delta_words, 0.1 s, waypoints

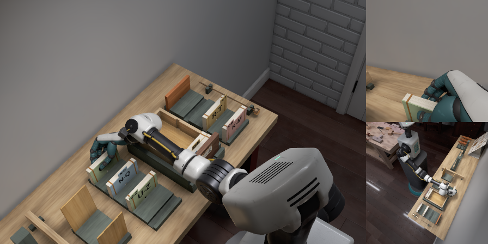R -346 1187 803, -42 73 -53, -83 -8 56, 15, tips 16 33 125, 21 63 126, 4 61 125, -13 59 122, -28 59 109. Base. Camera 2123, -4 78 63, 100 6 0

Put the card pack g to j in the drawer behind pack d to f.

R up 7 tipnear 1 close 14t502528488i499482493m501492496r501494498l500499500 B500500500
